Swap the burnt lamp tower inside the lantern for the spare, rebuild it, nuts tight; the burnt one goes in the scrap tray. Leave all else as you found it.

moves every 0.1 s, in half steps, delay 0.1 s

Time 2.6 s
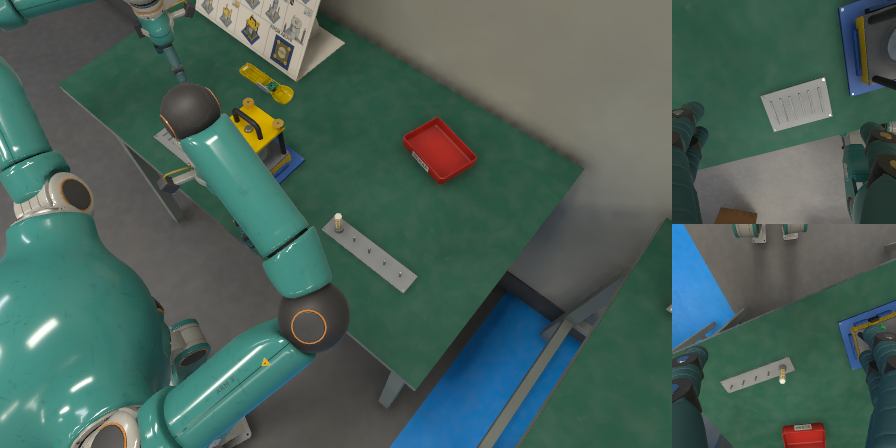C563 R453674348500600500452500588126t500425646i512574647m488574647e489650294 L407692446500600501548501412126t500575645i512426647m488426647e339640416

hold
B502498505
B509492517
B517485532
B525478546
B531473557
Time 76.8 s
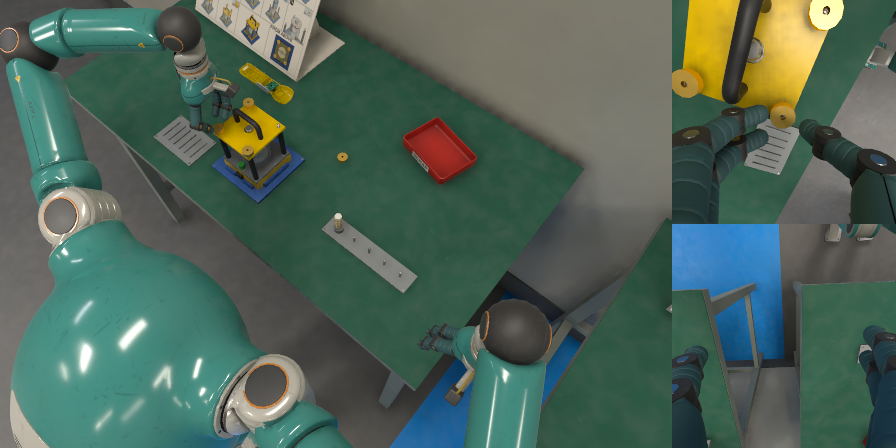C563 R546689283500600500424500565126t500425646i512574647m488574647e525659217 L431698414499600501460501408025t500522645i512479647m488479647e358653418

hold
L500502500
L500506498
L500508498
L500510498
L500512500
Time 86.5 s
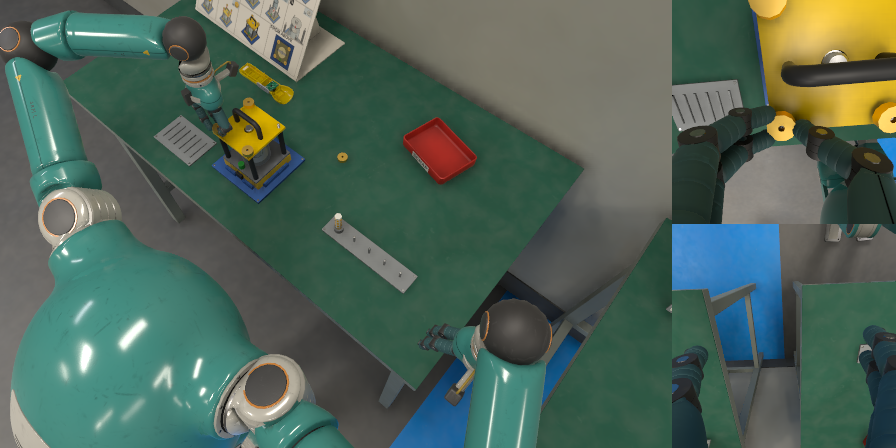C563 R546689283500600500424500565126t500425646i512574647m488574647e525659217 L432703413499600501579502439013t500516644i512485646m488485646e358652418

L502498502498390500500i500508497m500508497e499492496
L502498502498398500500t500490496
L500500500500436500500i500507498m500507498
L500500500t500491497
Lt500492497i500506498m500506498
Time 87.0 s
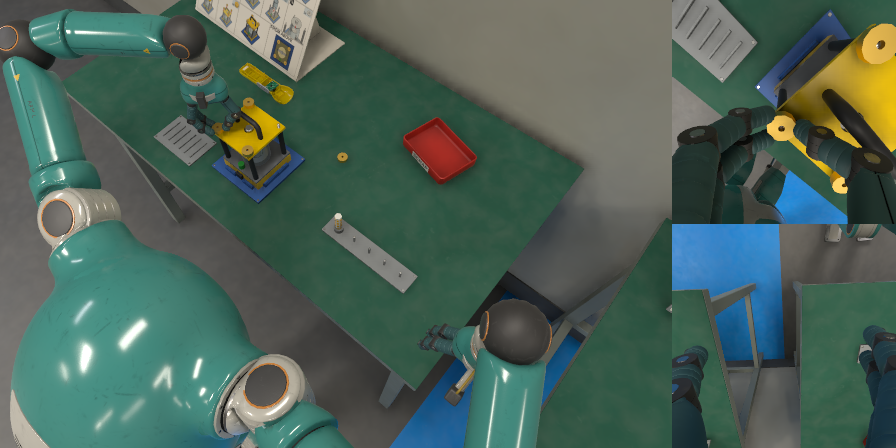C563 R546689283500600500424500565126t500425646i512574647m488574647e525659217 L432703414499600501600501505014t500516645i512484646m488485646e358651417

L500500500500500500500
Lt500493497i500506498m500506498
Lt500495499i500504499m500504499
Lt500498500i500501500m500501500
L500500500500508500500t500501500i500499500m500499500
L500500500500538500500t500502500i500498500m500498500
L500500498500572500500t500503500i500497500m500497500
L500500498500594500500e500498500
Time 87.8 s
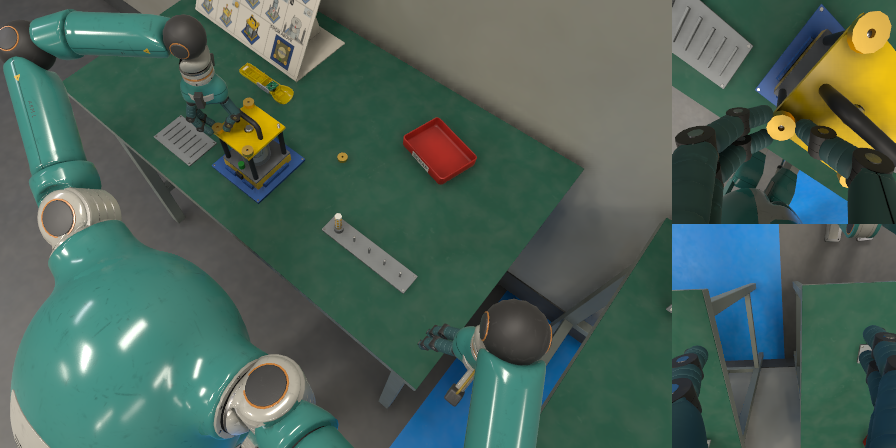C563 R546689283500600500424500565126t500425646i512574647m488574647e525659217 L432703414499600501595501468020t500519645i512481647m488482647e358652418

L500500500500604500500
L498500498500610500500
L498502498500610500500m500499500
L498500500500610498500t500501500i500499500e496504499
L498500500500610498500
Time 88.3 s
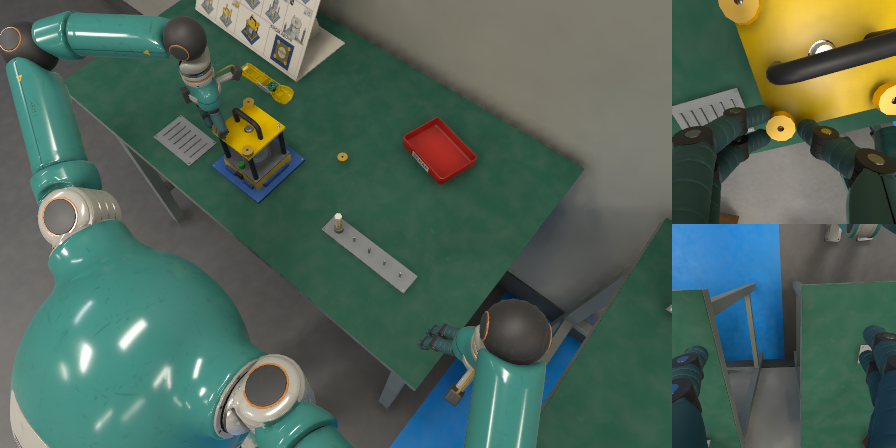C563 R546690283500600500424500565126t500425646i512574647m488574647e525659217 L431703413499600501521501402023t500520645i512480647m488480647e358653418

L498500500502610500500m500499500
L498500500502602500500t500501500
L498500500500564500500
L500500500500522500500
L500500500
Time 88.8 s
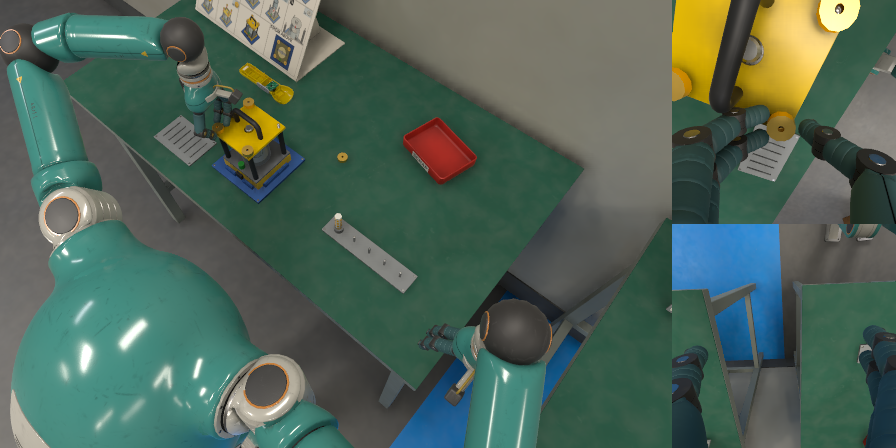C563 R546689283500600500424500565126t500425646i512574647m488574647e525659217 L431703413499600502462502407024t500521645i512480647m488480647e357654419

hold
Lt500496500i500504500m500504500
L500500502t500493498i500506498m500506498
Lt500497500i500503500m500503500
Lt500493497i500506498m500506498
L500500500500492500500t500484493i500512496m500512496e498494498
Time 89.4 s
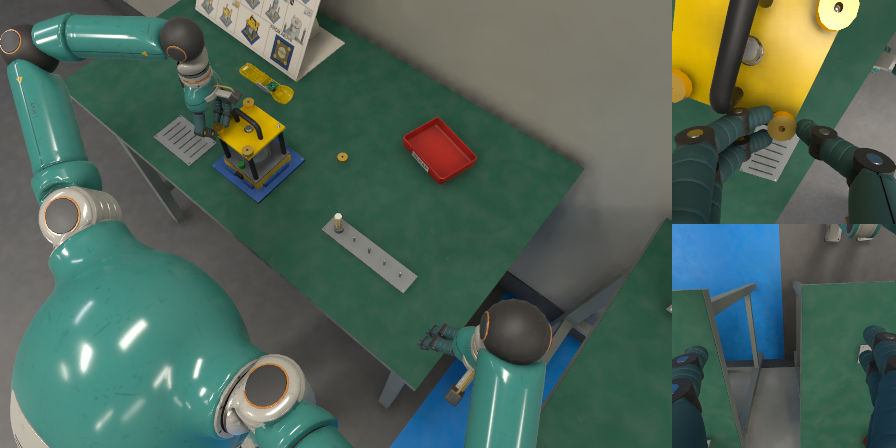C563 R546689283500600500424500565126t500425646i512574647m488574647e525659217 L431703413499600502463502407018t500518645i512483646m488483646e357654419

L500500500500462500500t500478489i500517493m500517493e501490496
L500500500500428500500t500480491i500515494m500515494
L502498500498406500500
L502498500498396500500t500482492i500513495
L502498500500392500500t500483493e500494498
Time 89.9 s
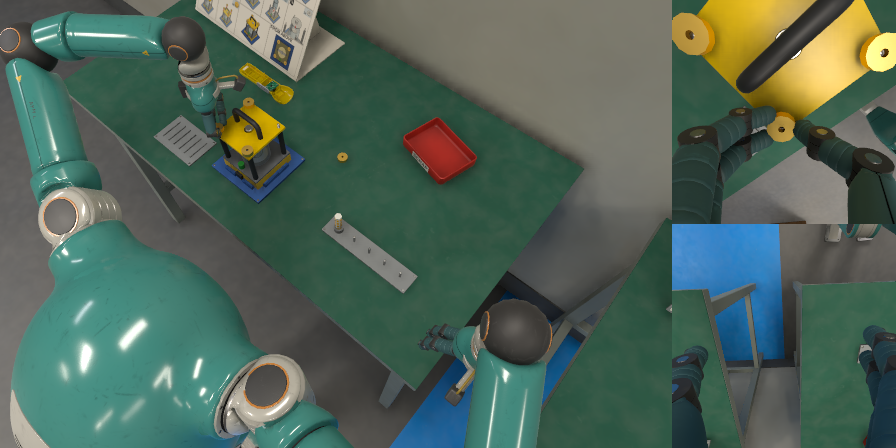C563 R546689283500600500424500565126t500425646i512574647m488574647e525659217 L431703414499600501539502408014t500516644i512486646m488484646e358653418

L502498500500390500500i500512496m500514495
L502498500500390500500t500484493i500511496
L500500502500390500500m500513495e501492496
L500500502500390500500t500485494i500510496
L500500502500398500500t500486494m500512495
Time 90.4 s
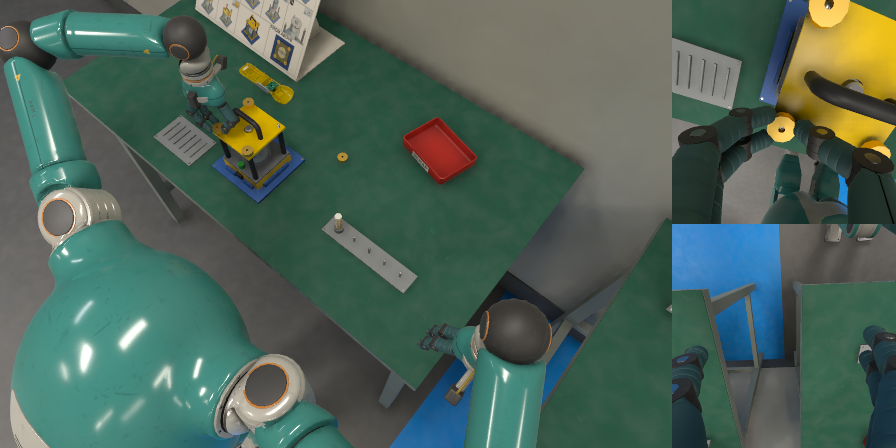C563 R546689283500600500424500565126t500425646i512574647m488574647e525659217 L432703414499600501599501486014t500516644i512485646m488484646e358651417

L500500500500436500500t500487495i500509497m500512496
L500500500500476500500m500511496
hold
hold
L500500500500502500500t500491497i500506498m500508498
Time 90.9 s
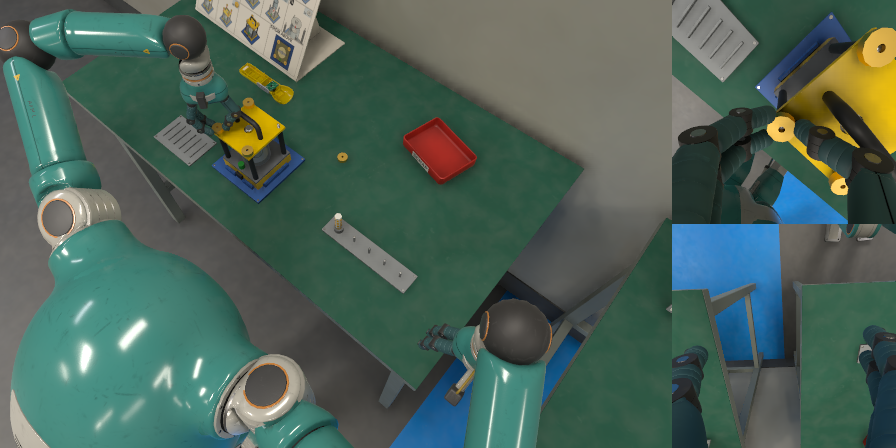C563 R546689283500600500424500565126t500425646i512574647m488574647e525659217 L432703414499600501600501505015t500516645i512485646m488484646e358651417

L500500500500508500500t500497499i500502499m500503499
L500500498500538500500t500501500i500499500m500499500
L500500498500572500500t500502500i500498500m500498500e500498500
L500500498500594500500t500502500i500498500m500498500
L500500498500606500500
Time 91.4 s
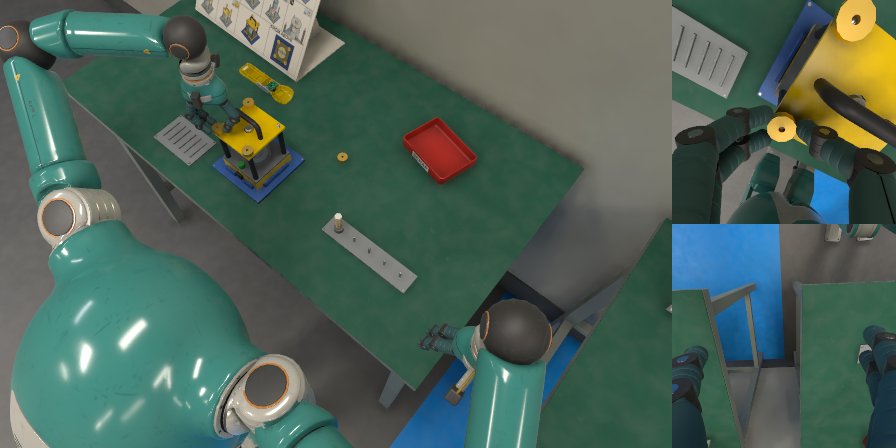C563 R546689283500600500424500565126t500425646i512574647m488574647e525658217 L432703414499600501591502459020t500519645i512482646m488482646e358651418

L498500498500610500500
L498500500500610500500i500499500e498502500
L498500500500610500500
L498500500500610500500i500498500m500499500
L498500500500610500500t500501500
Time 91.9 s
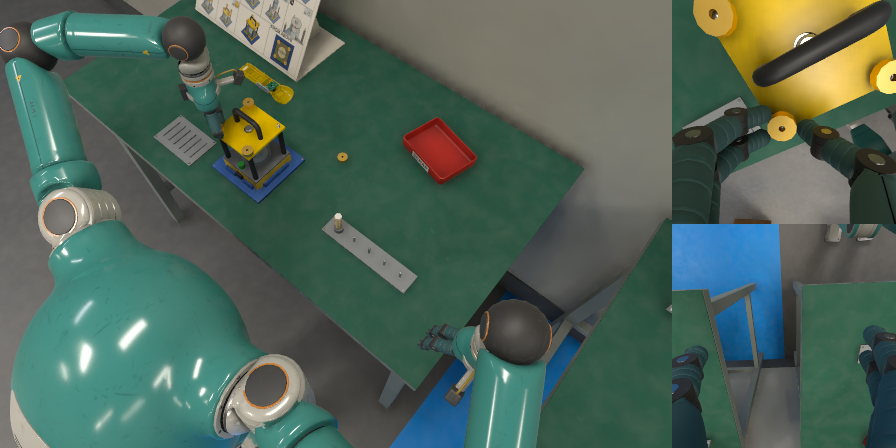C563 R546689283500600500424500565126t500425646i512574647m488574647e525658217 L431703413499600502511502401021t500520645i512481646m488481646e358653418

L498500500500602500500e496500499
L498500500500564500500
Lt500501500
hold
hold
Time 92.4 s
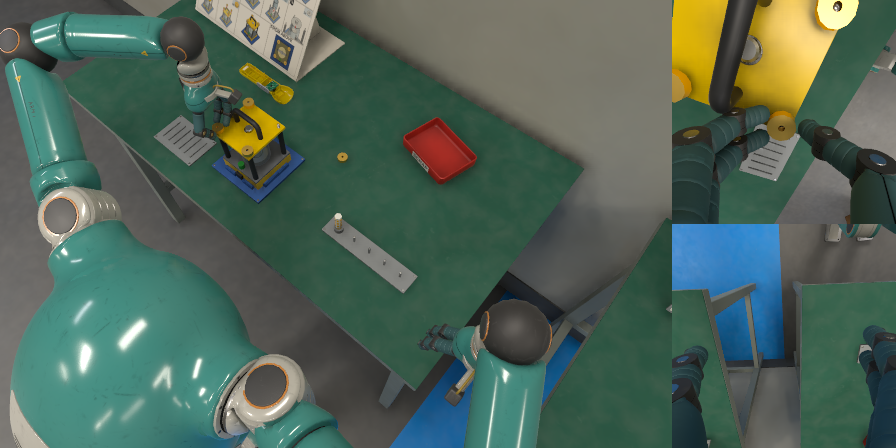C563 R546689283500600500424500565126t500425646i512574647m488574647e525658216 L431703413499600502463501407024t500521645i512480646m488480646e357653418

hold
Lt500492497i500506498m500506498
Lt500498500i500503500m500503500
L500500500500492500500t500494499i500505499m500505499
L502500500500462500500t500485494i500513496m500512496
L502500500500428500500t500474486i500521491m500520491
L502500500500406500500
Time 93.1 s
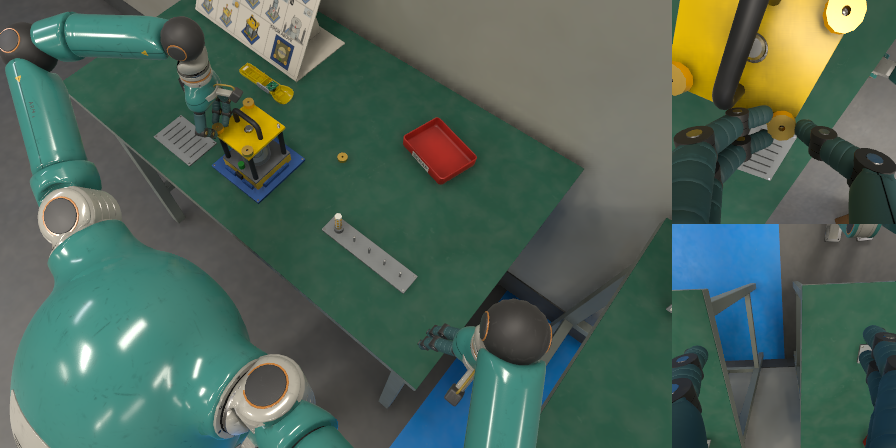C563 R546689283500600500424500565126t500425646i512574647m488574647e525658216 L431703413499600502482501402015t500517644i512484646m488485645e357653418

L502500500500396500500t500475488i500520492e501492496
L502500500500392500500t500477489i500519492m500517493
L502498502500390500500
L502498502500390500500
L502500502500390500500t500478490i500517493e501490496
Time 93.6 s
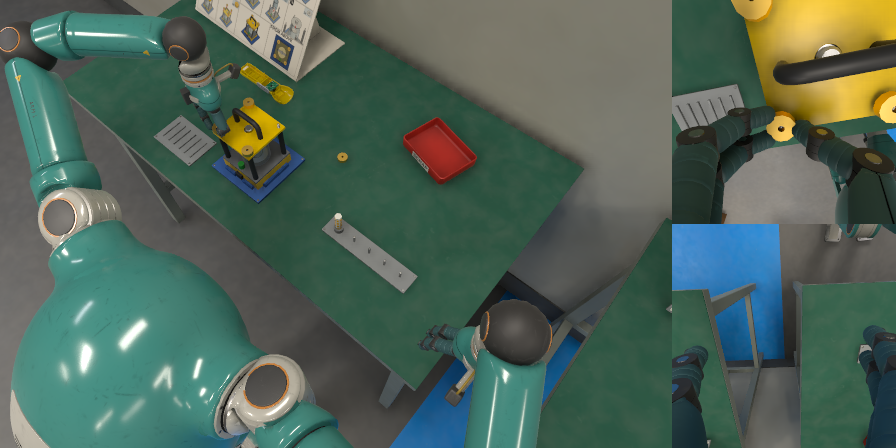C563 R546689283500600500424500565126t500425646i512574647m488574647e525659217 L431703414498600501572502431013t500515644i512485645m488486645e358652418

L502500502500390500500t500479490m500516494
L502500502500398500500t500480491i500516494m500515494
L500500500500436500500t500481491
L500500500t500482492i500515494m500514495
L500500500500496500500t500483492m500513495
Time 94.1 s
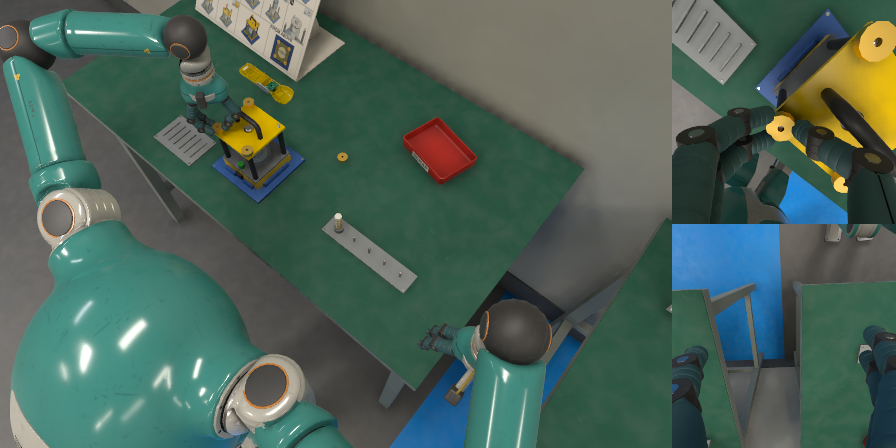C563 R546689283500600500424500565126t500425646i512574647m488574647e525658217 L432703414499600501600501504013t500515644i512484646m488485645e358651417

Lt500484493i500514495
hold
Lt500488495i500510496m500509497
Lt500496499i500504499m500503499
L500500500500508500500t500501500i500499500m500499500
L500500498500538500500t500502500i500498500m500498500
